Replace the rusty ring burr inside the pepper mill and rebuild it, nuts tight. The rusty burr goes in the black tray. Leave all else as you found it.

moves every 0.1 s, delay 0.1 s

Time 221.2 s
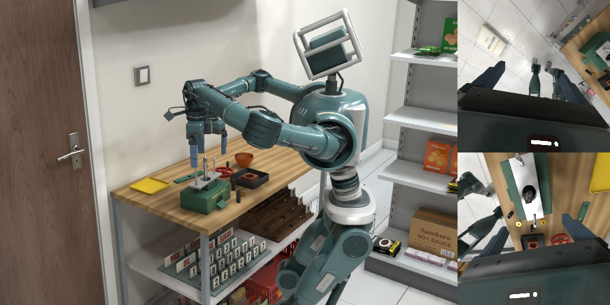C521 R480671710499600499413500549109e530614764 L474639604500600500512500599110e519596545

R521513553
R523517556e545508530
R524519556e545507525
R524520556
R523521556
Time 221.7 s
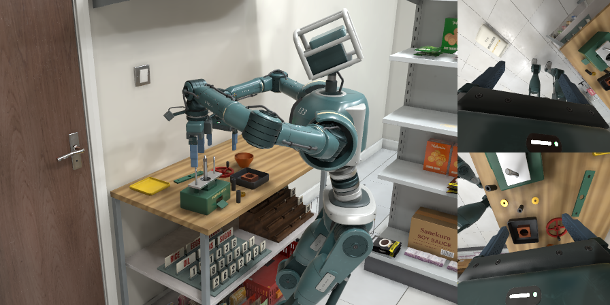C521 R491678738499600499413500550109e551617779 L474639604500600500512500599110e519596545

R523522556
R523522555
R523523556
R523523556
R523525555
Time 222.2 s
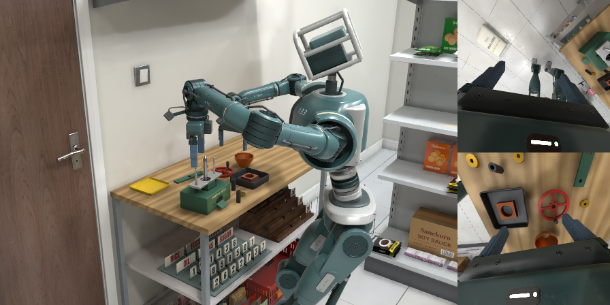C521 R503690768499600499413500550109e573623786 L474639604500600500512500599110e519596545

R522526554
R521527552
R519527545
R515526534
R508516519
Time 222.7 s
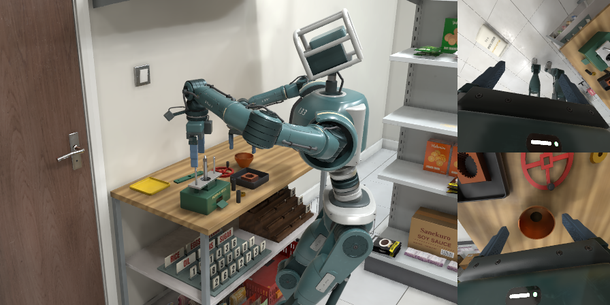C521 R514704794499600499413500550109e584625787 L474639604500600500512500599110e519596545

hold
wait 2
R500500500
hold
R500501500
hold
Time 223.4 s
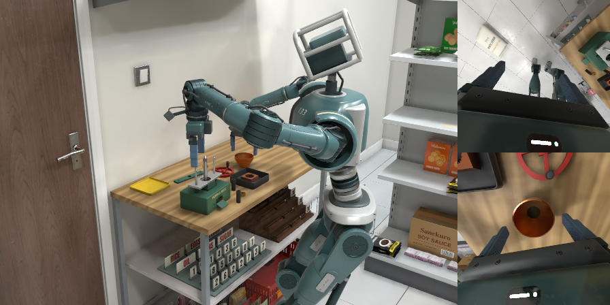C521 R515707797499600499413499550109e584625787 L474639604500600500512500599110e519596545

hold
hold
R500504500500500499500
R500509499
R500512499
R500512500
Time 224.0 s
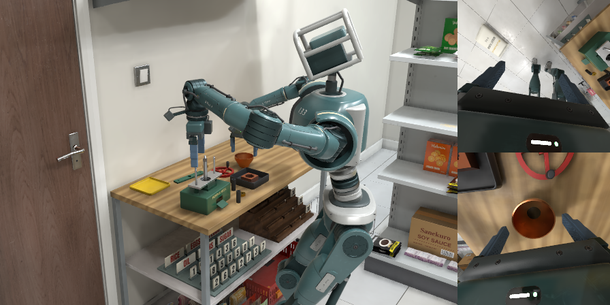C521 R515709797500600499413500550109e583626787 L474639604500600500512500599110e519596545

R500511500
R500510500
R499506500
hold
hold
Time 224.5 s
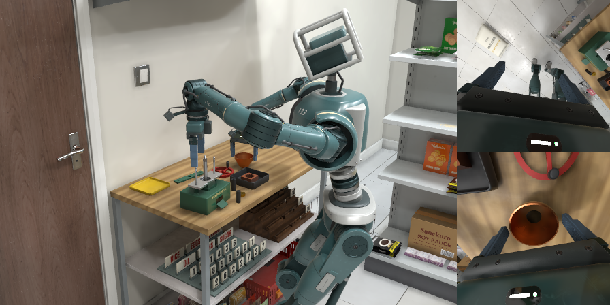C521 R515714797500600499413500550109e581627787 L474639604500600500512500599110e519596545

R500500500501500500460
R500500500501500500460
R500500500500500500460
R500500500499500500460
R500500500500500500460
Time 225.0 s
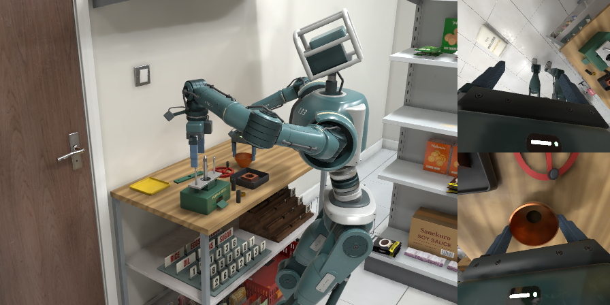C521 R515714797500600500413500550092e581627787 L474639604500600500512500599110e519596545

R500500500500500500490
R500498499500500500490
R499489497500500500490
R496478492
R490470479
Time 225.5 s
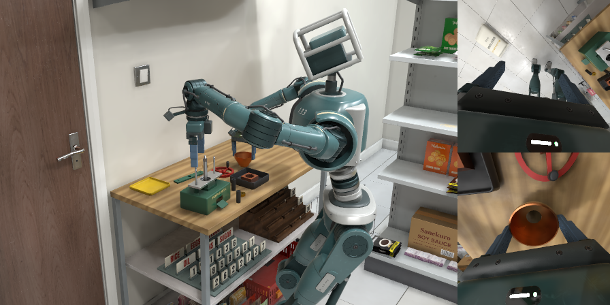C521 R514711796500600500413500550091e582626787 L474639604500600500512500599110e519596545

R485467466
R481466458
R480466455e486494500
R479467453e481492499 Le501498499
R480468452499501500500e476493497
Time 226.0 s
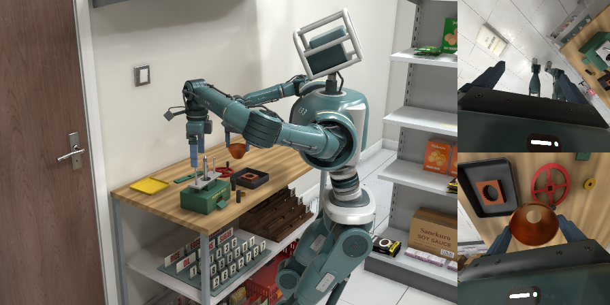C521 R506694776500600500413500550091e580624787 L474639604500600500512500599110e519596545

R480469452e473493496
R479470452e468490494
R478470451
R479471450
R479472450
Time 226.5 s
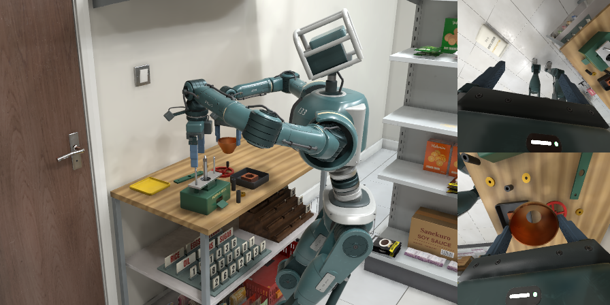C521 R495678751500600500414500550091e564620784 L474639604500600500512500599110e519596545

R478472450
R478473449
R478474448e459482475
R478476448500500501500
R478478449
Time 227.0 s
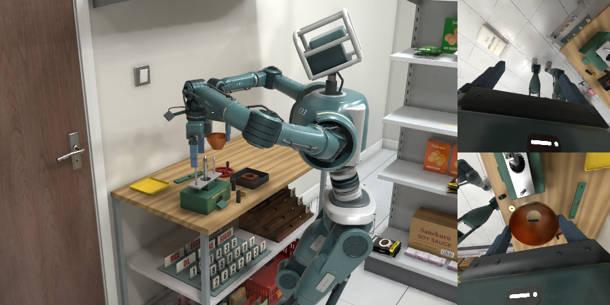C521 R484663724500600500414500550091e543612774 L474639604500600500512501599110e519596545

R478483448
R479489450
R484502462
R490515476
R496527490
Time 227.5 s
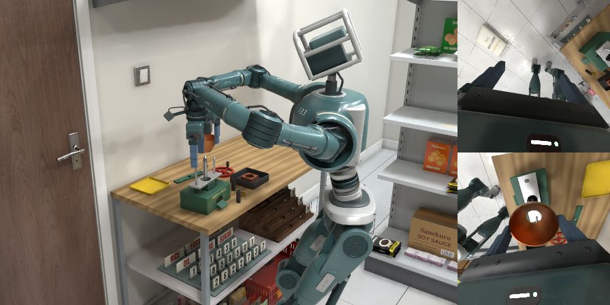C521 R475659700500600500414500550091e525607757 L474639604500600500512500599110e519596545

R499533497
R500536500
R500536501
R501535501e499512501
R501532500
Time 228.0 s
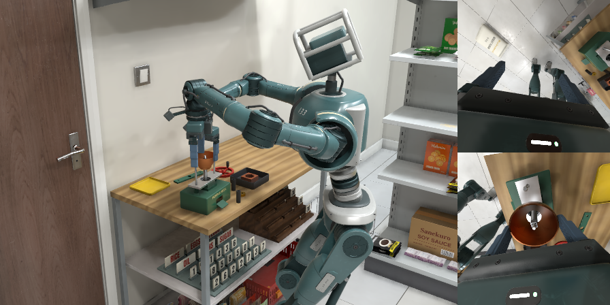C521 R474677699500600500414500550091e522615755 L474639604500600500512500599110e519596545

R500520500
hold
R500500500
hold
hold
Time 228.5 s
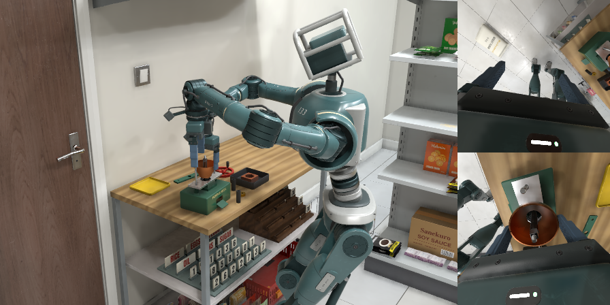C521 R474684699500600500414500550091e522618755 L474639604500600500512500599110e519596545

hold
R500499500
R500498500
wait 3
R500505501
R500510501
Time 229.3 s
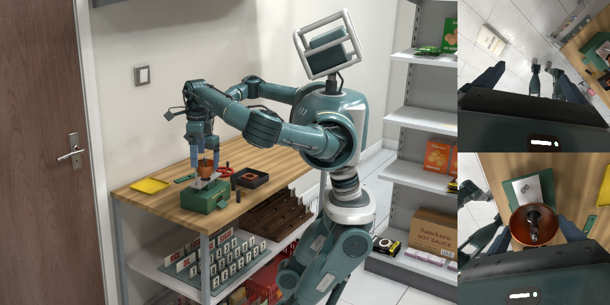C521 R474683699500600500414500550091e522618755 L474639604500600500512500599110e519596545

R500512501
R500511500
R500507499
hold
hold
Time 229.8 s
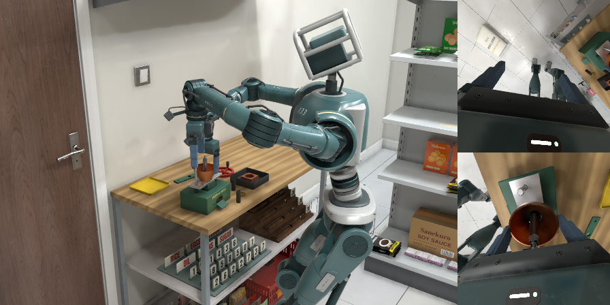C521 R474688699500600500414500550091e521621755 L474639604500600500512500599110e519596545

R500501500500500500513
hold
hold
hold
R500492500
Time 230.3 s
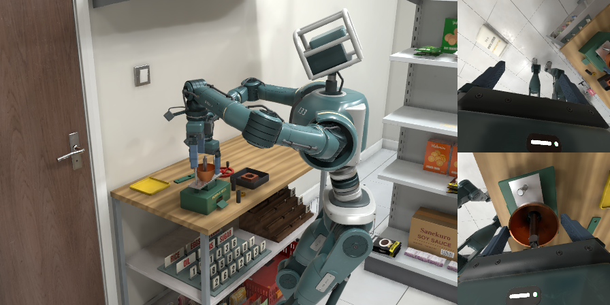C521 R474688699500600500414500550104e521621755 L474639604500600500512500599110e519596545

R500479500
R500468500
R500464500
R503463500500496500500
R508464500500489500500
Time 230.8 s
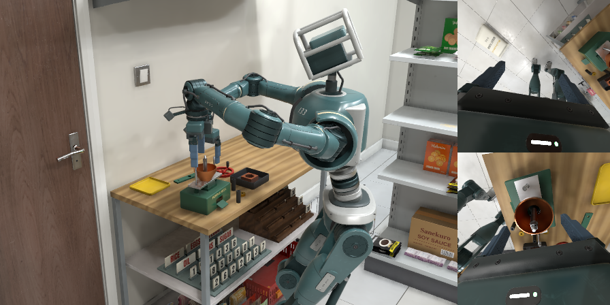C521 R474675699500600500413500550104e522616756 L474639604500600500512500599110e519596545

R521471501500479500500
R539483503500470499500
R549502504500464499500e521500523
R550522504500461500500e521508523
R544538503500462500500e517516519
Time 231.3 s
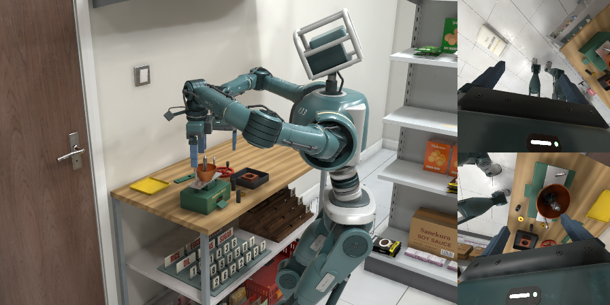C521 R491667700499600500400499504104e529611763 L474639604500600500512500599110e519596545

R535548502500465499500
R526555501500467499500
R519559501500469499500
R512557501500472500500
R507553501500476500500e497520497
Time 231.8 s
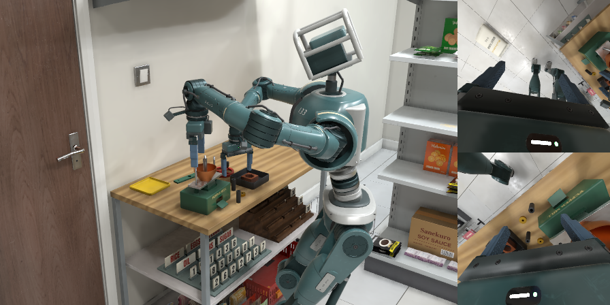C521 R506694701500600500416500445104e534623769 L474639604500600500512500599110e519596545

R503540500500483500500e496514496
R501519500500492500500
hold
hold
R500499500500500500460
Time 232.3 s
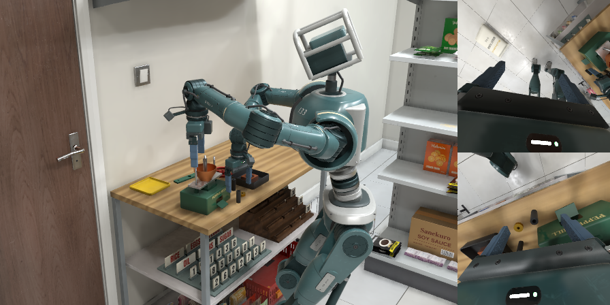C521 R507708701500600500429500429104e533630767 L474639604500600500512500599110e519596545

R500500500500500500460
R500500500500500500460
R500500500500500500460
R500500500500500500461
hold
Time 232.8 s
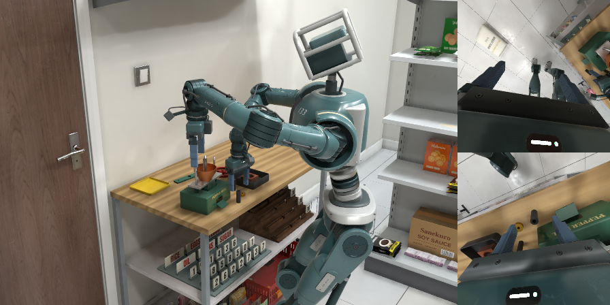C521 R507708701500600500430500429068e533630767 L474639604500600500512500599110e519596545

hold
hold
hold
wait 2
R499504500
R499509500
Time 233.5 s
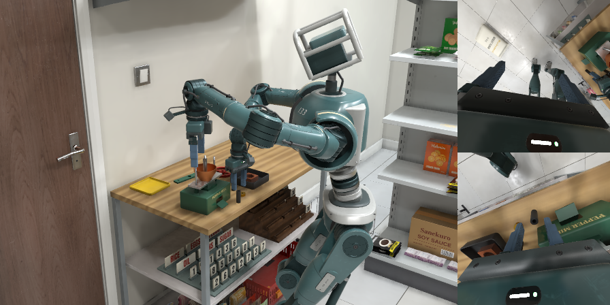C521 R507708701500600500429500429042e533630767 L474639604500600500512500599110e519596545

R499514500
R500515500
R500514500
R501512500499500500500
R500507500
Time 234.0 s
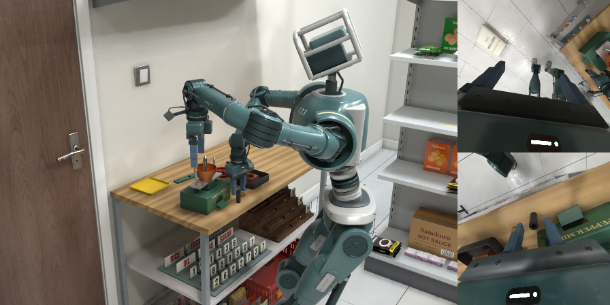C521 R507714701500600500429500429042e532633766 L474639604500600500512500599110e519596545

hold
hold
hold
R500500500500500500460
R500500500500500500460
R500500500500500500460
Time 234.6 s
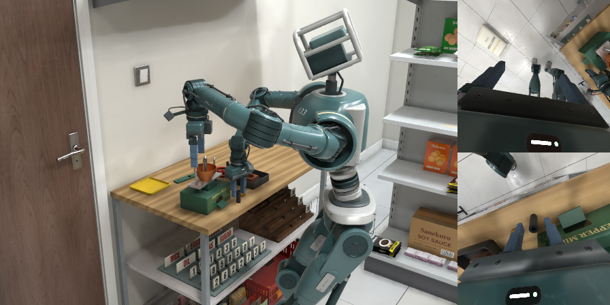C521 R507716701500600499429499429040e533634766 L474639604500600500512500599110e519596545

hold
hold
hold
R500492500500502500500
R500477500500506500500
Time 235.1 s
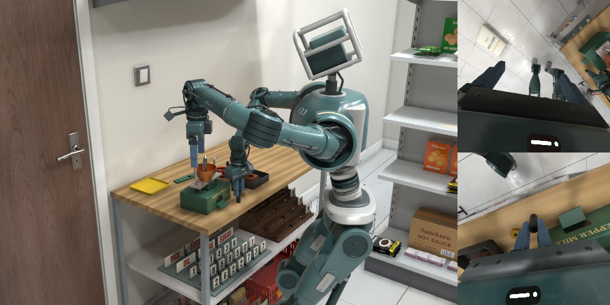C521 R507716701500600499429499429017e532634766 L474639604500600500512500599110e519596545

R497461499500511500500
R494450498500517500500
R490446496501522500500
R485446494501525500500e494474495 Le500500500
R480448491500526499500e491474492
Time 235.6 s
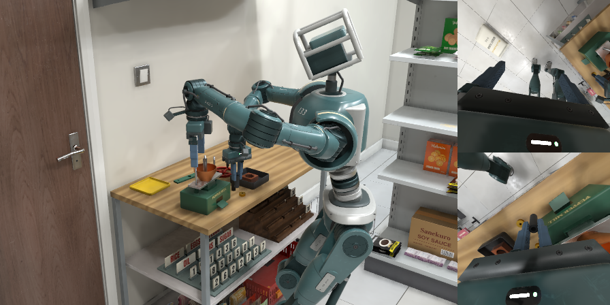C521 R504696701499600499415499448017e533625768 L474639604500600500512500599110e519596545

R474452490500527499500e488477488
R468456487500528500500e484478482
R462461485500529500500e480480476
R458468483500530500500
R454474482500532500500
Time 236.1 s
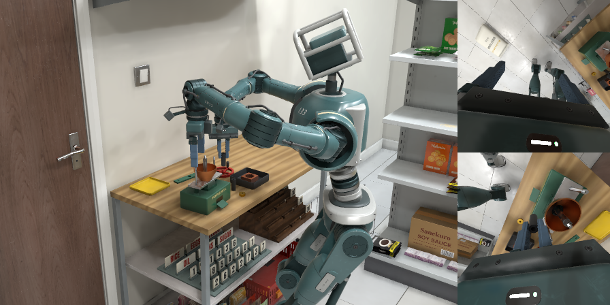C521 R490671695500600499400500496017e526613760 L474639604500600500512500599110e519596545

R453484482501531501500
R456495483501528501500
R466506487500522501500
R481516493500513501500
R492518498500506501500
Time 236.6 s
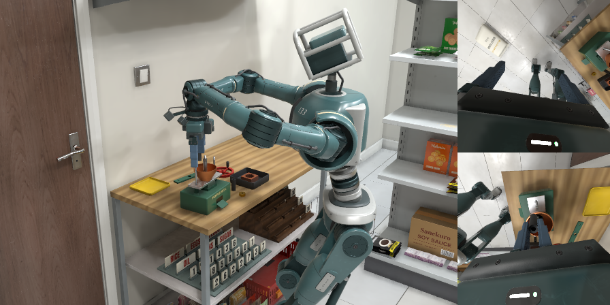C521 R468664685501600499411501546017e515610743 L474639604500600500512500599110e519596545

hold
hold
hold
R500503501
R499506501
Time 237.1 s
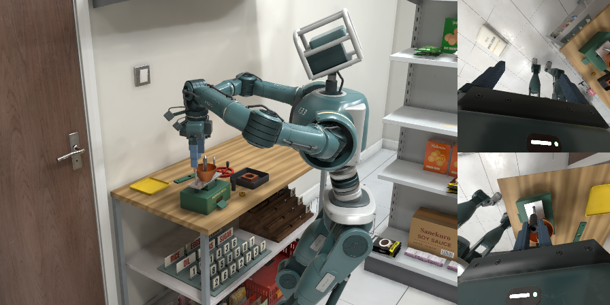C521 R466668685500600499414500550017e514612742 L474639604500600500512500599110e519596545

R500508501
R500508500
R500506500
hold
hold
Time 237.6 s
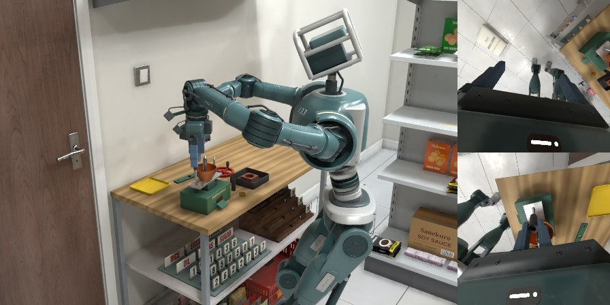C521 R466672685500600499414500550017e514614742 L474639604500600500512500599110e519596545

hold
R501502501
R501504501
R501505501
R501504501
R500503500
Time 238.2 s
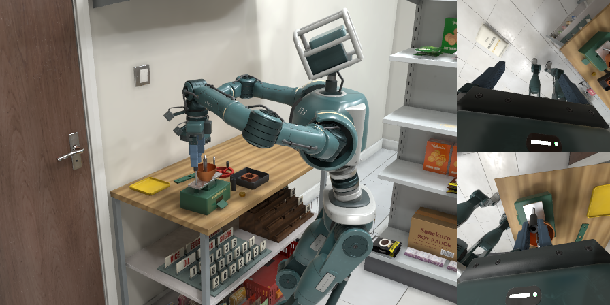C521 R466673685499600499414500550017e514615742 L474639604500600500512500599110e519596545

R499502498
R498502497
R498502496
R499502499
R500502500
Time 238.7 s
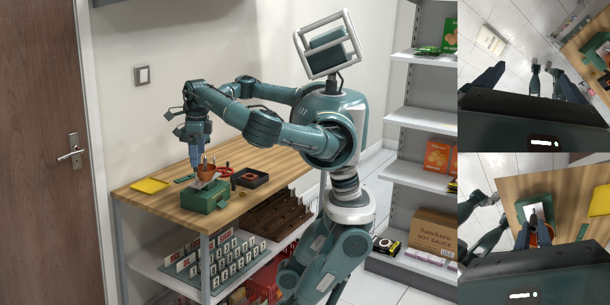C521 R466674685500600500414500551017e514615741 L474639604500600500512500599110e519596545

R501502501
hold
R500500500
hold
R500501500
R500510500
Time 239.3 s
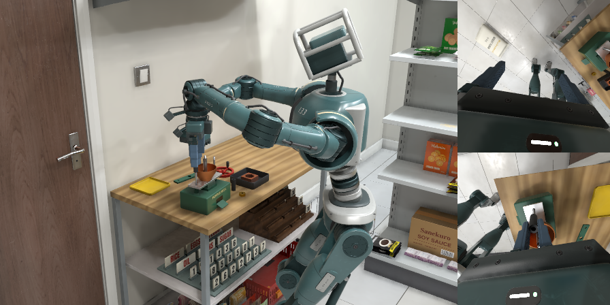C521 R466675685500600499414500550017e514616742 L474639604500600500512500599110e519596545

R500521500
R500527500
R500525500
R500521500
R501515500
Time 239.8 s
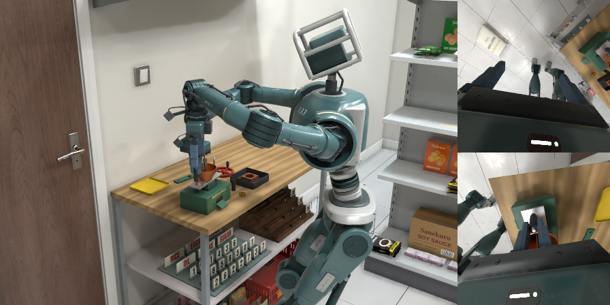C521 R466686685500600500414500550017e514620742 L474639604500600500512500599110e519596545

R501508500
R500503500
hold
hold
R500501500500500500525
hold
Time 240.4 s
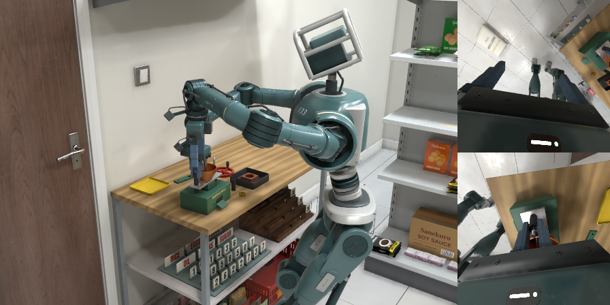C521 R466688685500600499414500551017e514622742 L474639604500600500512500599110e519596545

hold
hold
hold
hold
R500497500
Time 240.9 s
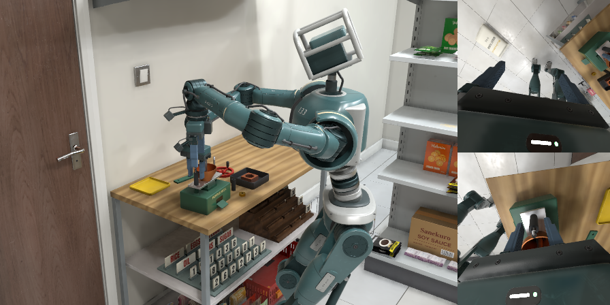C521 R466689685500600499414500551042e514623742 L474639604500600500512500599110e519596545

R500486500
R500474500
R501465501500502500500
R503461504500505500500e504476504
R511461514500509500500e511477516
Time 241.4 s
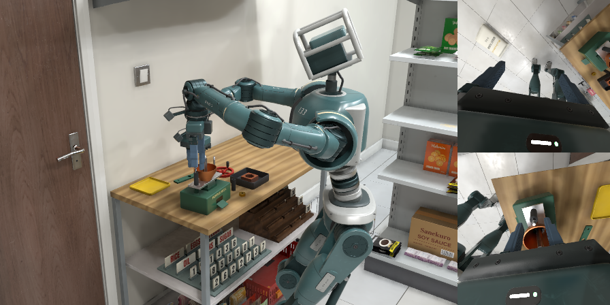C521 R466677685499600499415500552042e514618742 L474639604500600500512500599110e519596545

R520466525500512500500e518482527
R529480536500515499500
R534495543500516499500
R536509545500517499500
R535518544500517499500
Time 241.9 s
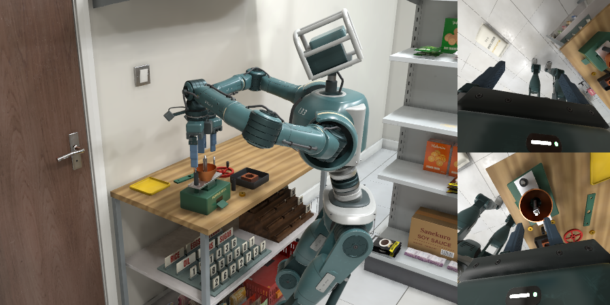C521 R479666702499600499430500571042e525610758 L474639604500600500512500599110e519596545

R534526541500516499500
R531531538500515500500
R529538535501515500500
R526542531501515500500e531514519
R522548526500514499500
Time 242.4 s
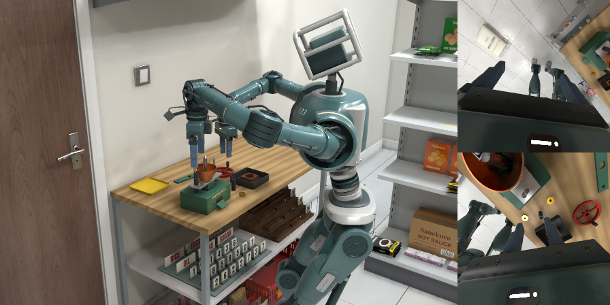C521 R496682722499600500454500589042e545618776 L474639604500600500512500599110e519596545

R517551521500514499500
R511550514500512500500
R506543507500509500500
R503526503500505500500
hold
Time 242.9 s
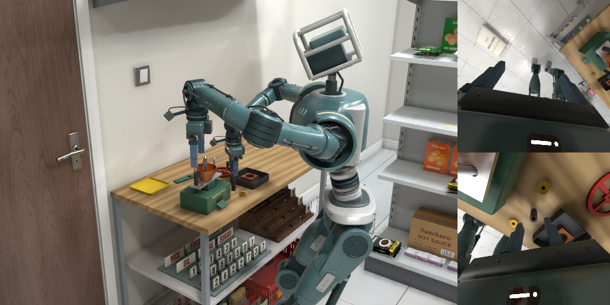C521 R502707730500600499473501596042e552626780 L474639604500600500512500599110e519596545

R500500500
hold
R500501499
R500505499
R500510499
R499513500
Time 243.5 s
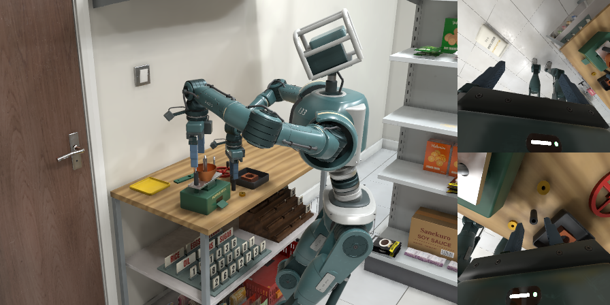C521 R502709730500600499474501597042e552628780 L474639604500600500512500599110e519596545

R499515500
R500515500
R501512500e496501498
R500507500
hold
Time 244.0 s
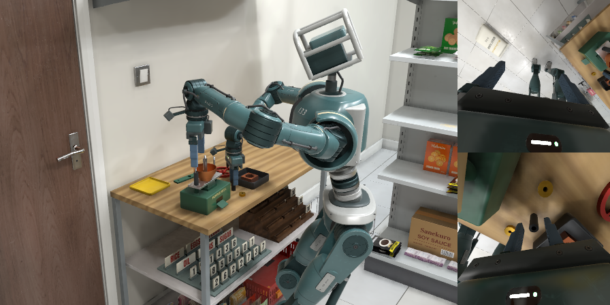C521 R502716730500600499474501597042e550630779 L474639604500600500512500599110e519596545

hold
hold
R500500500500500500460
R500500500500500500460
R500500500500500500460
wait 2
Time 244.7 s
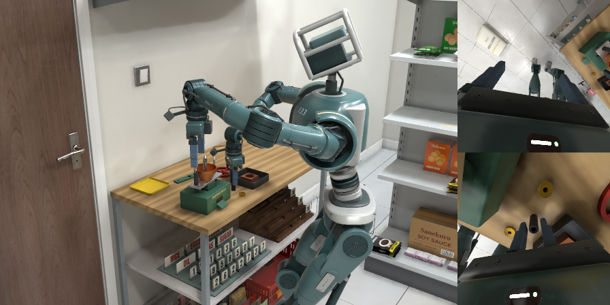C521 R502716730500600499474500597019e550630779 L474639604500600500512500599110e519596545

hold
R500491500500498500500
R499474499500495500500
R496458497500490500500
R492447493500484500500
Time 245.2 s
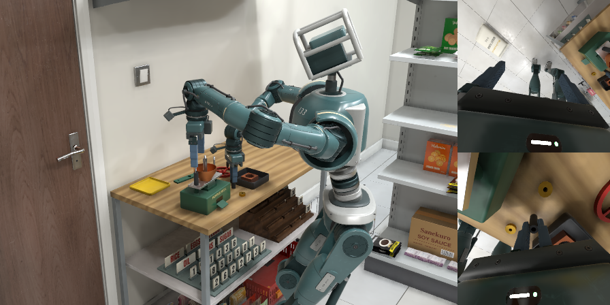C521 R502711730500600499471500596017e551628779 L474639604500600500512500599110e519596545

R487443490500480500500
R483442486500477500500
R480445482500476500500e481476489
R476447479501475500500
R473453477501475500500
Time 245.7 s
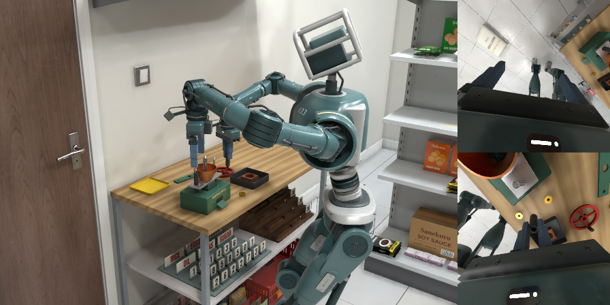C521 R495682724499600499438500579017e547618777 L474639604500600500512500599110e519596545

R472461476500476499500
R477477480499481500500
R485499487500488500500
R493511494500494500500
hold
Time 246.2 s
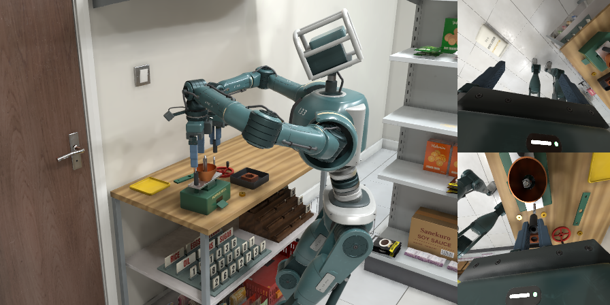C521 R483667714500600500414500551017e535611768 L474639604500600500512500599110e519596545

hold
hold
hold
R499503501
R499506501
